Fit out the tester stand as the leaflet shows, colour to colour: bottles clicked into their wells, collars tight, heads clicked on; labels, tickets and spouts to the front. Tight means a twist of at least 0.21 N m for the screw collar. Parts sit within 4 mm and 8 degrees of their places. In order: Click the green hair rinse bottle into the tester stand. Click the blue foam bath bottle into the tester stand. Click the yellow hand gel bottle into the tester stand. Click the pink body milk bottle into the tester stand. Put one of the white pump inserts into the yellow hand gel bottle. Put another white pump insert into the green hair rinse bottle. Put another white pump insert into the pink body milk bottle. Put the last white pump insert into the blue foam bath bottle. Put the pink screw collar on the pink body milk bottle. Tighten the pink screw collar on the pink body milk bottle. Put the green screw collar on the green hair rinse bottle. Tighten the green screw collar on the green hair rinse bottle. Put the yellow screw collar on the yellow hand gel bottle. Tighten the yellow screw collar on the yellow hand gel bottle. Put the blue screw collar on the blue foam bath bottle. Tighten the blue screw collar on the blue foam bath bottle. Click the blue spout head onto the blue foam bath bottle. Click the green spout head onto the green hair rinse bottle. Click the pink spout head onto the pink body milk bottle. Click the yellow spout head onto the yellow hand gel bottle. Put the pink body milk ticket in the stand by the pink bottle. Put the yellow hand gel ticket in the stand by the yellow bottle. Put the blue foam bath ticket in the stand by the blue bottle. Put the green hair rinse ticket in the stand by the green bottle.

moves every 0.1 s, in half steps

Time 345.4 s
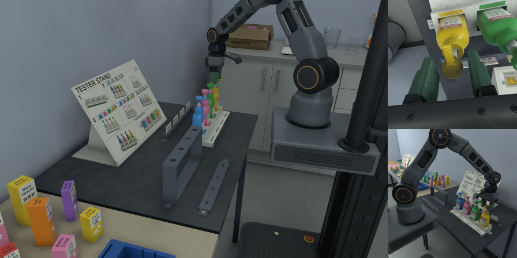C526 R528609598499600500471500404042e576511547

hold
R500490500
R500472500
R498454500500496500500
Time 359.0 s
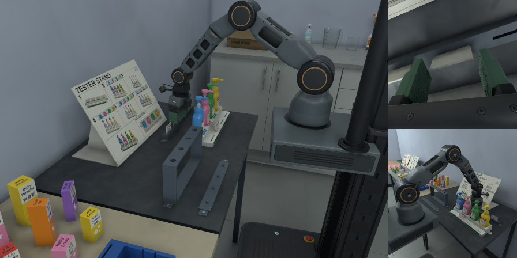C526 R488642566490599505546501589066e547532540

hold
hold
hold
hold
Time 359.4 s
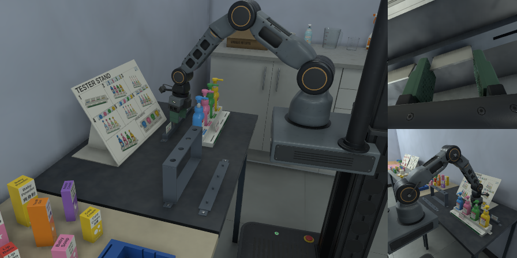C526 R488643566490599505546501589052e547532540

hold
R500496500
R500480500
R500458500
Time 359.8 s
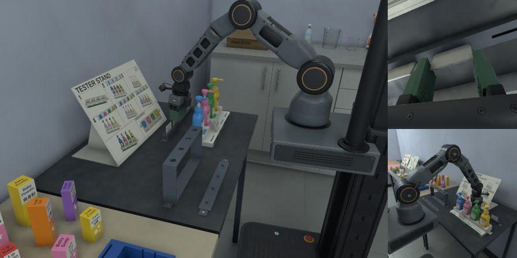C526 R488640566490599505546501589052e547531540

R500428500
R502404498
R514392497
R530394494
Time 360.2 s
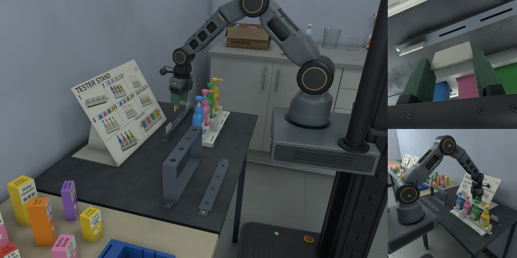C526 R490620566489599505546501589052e555520536

R547400490
R563406487
R573412486
R579420488
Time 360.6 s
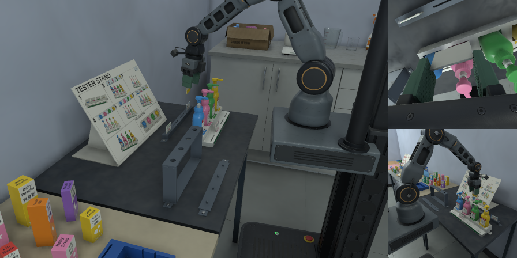C526 R503601563489599505546501589052e570507530

R580438494
R584456502
R593476517
R599490531
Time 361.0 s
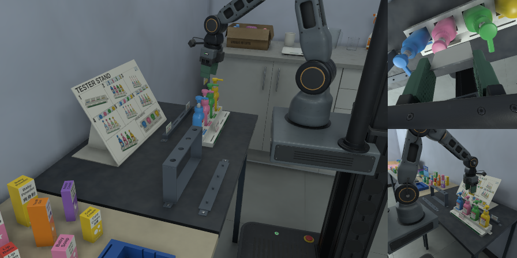C526 R521592564489599505546501589052e586500524

R592506541
R580522548500502498500
R569546558
R563564563
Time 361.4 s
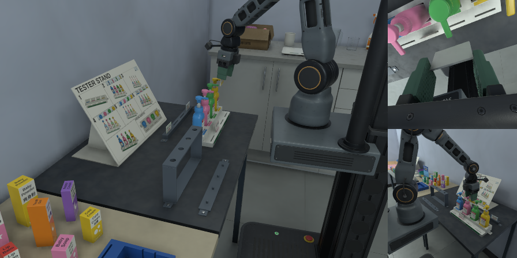C526 R537598575490599505547501588052e593498525

R555578567
R549586565
R541592558
R536596548
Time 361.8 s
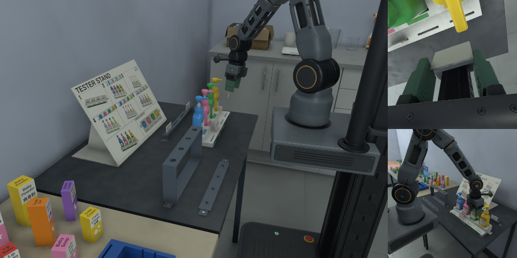C526 R547616587490599504547501588052e587503537

R522600531
R511602515
R504584504
R502560502
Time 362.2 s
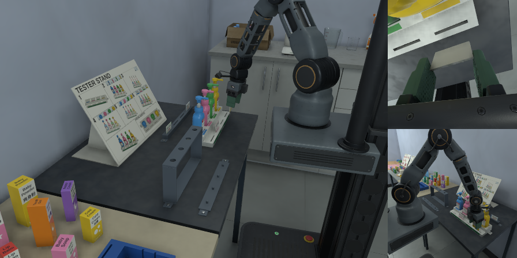C526 R549633590490599505547500588052e580512551

R500530500
hold
hold
R500500500
R498502502
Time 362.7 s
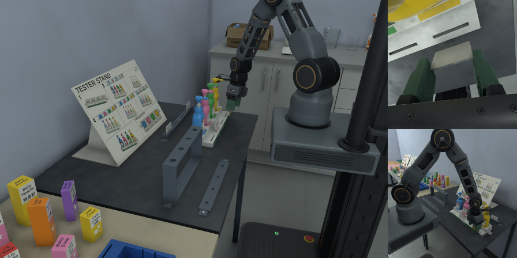C526 R549637590490599505547500588052e578514553

R490502507
R479502513500498500500
R477506513
R482512509
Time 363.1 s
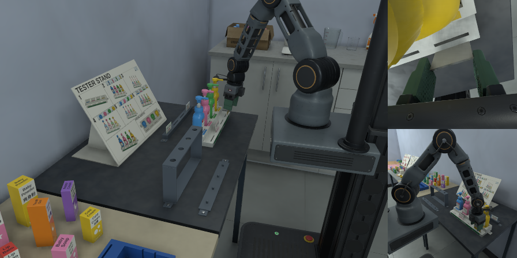C526 R546637592490599505546500589052e576515554

R490514505
R496516504
R500518502
R500518500
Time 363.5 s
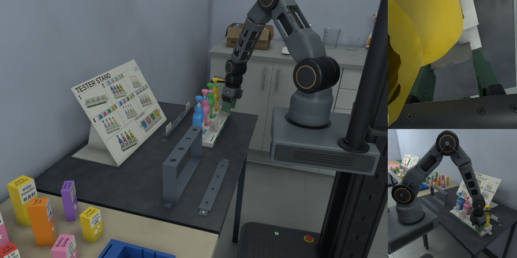C526 R544641593490599505546500589052e575518556

R500512500
R500504500
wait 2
R500500500500500500514
hold
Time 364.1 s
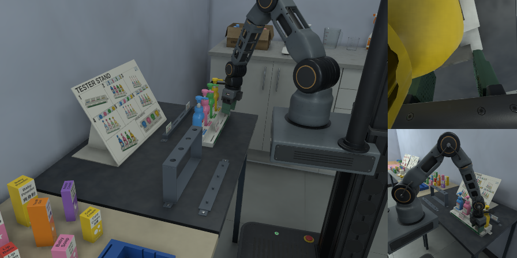C526 R544643593490599505546500589052e574519557

hold
hold
hold
hold
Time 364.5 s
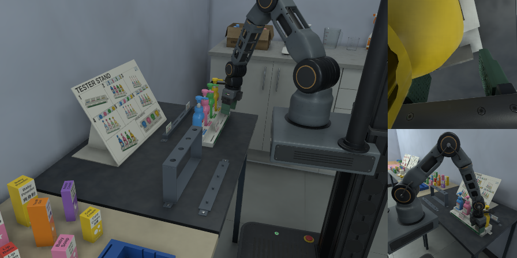C526 R544643593490599505546500589066e574519557

R508496494
R521486489
R527472485
R525460487
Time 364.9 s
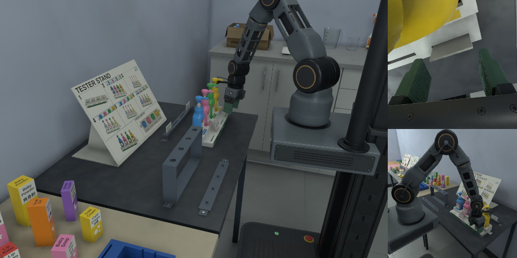C526 R548640591490599505546500589066e577516555

R516444491
R508422496
R496410502
R480412507
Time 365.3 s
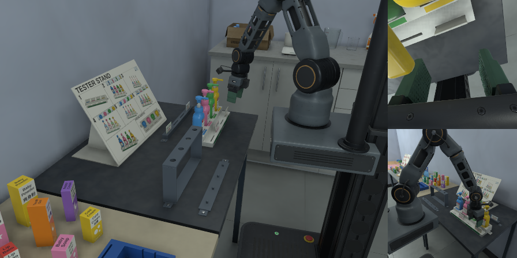C526 R550627590490599505546500589066e584507546

R457424514
R437434521
R419442528
R406450531
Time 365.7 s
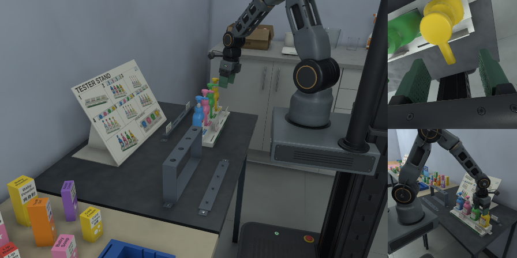C526 R538610594490599505546500589066e583506541

R402464531
R402486531
R406512529500500500500
R408540529
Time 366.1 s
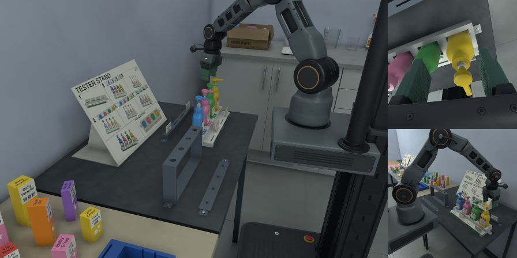C526 R518606601491599505547500589066e573512547

R417560526
R427572524
R443578519
R465582512
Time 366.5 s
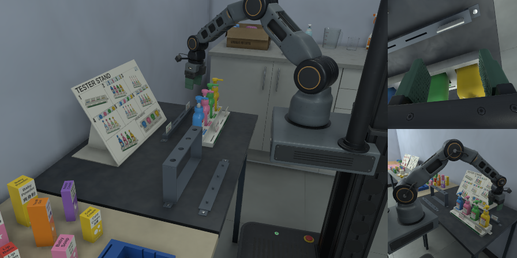C526 R502620606491599505546500589066e561527554

R484576505
R494562502
R500542500
R502520500500502500500
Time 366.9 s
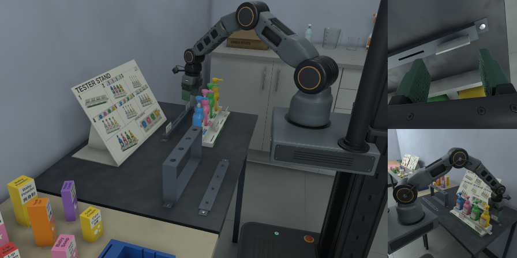C526 R500633606491599505546500589066e556535558

hold
hold
R500500500
R500508500
R500524500500498500500
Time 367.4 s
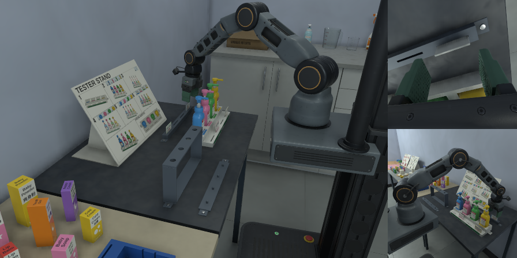C526 R500634606491599505547500588066e556535558

R500538500
R498542502
R498532500502500502500
R500516500
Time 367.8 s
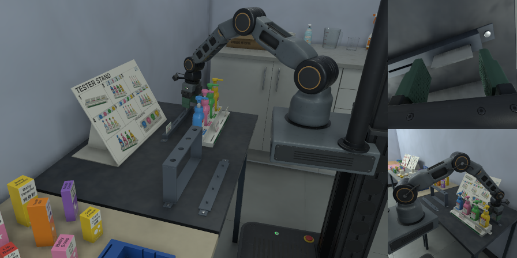C526 R500642606490599505547500588066e554540560

hold
hold
R500500500500500500478
hold
hold
